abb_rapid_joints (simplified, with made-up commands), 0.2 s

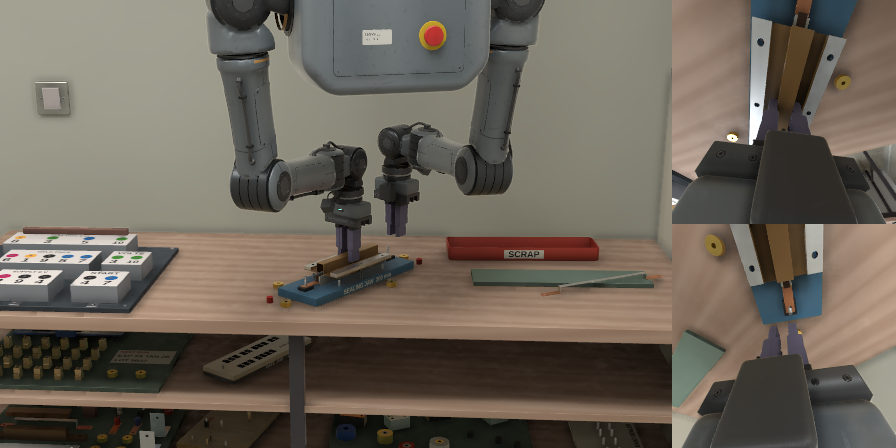R joints 3 -3 -4 91 -32 -95 -90, 439 -159 91, 0 0 -100, 81 58 0, 14. L joints 3 -3 -38 86 -10 -90 -7, 359 -25 66, 0 0 -100, -81 -58 0, 19. Torso joints 635. Base. Camera -1661 488 713, 94 -23 -27, -24 -97 -1
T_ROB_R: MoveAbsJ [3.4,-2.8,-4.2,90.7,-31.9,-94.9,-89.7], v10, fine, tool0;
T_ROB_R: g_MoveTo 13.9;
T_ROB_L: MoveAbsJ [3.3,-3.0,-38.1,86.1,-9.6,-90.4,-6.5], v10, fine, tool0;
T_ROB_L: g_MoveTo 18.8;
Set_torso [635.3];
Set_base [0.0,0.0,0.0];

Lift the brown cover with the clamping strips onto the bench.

T_ROB_L: MoveAbsJ [3.2,-3.2,-37.8,87.4,-9.8,-91.9,-6.7], v50, fine, tool0;
T_ROB_L: g_MoveTo 0.0;
Set_base [0.2,-0.1,0.0];
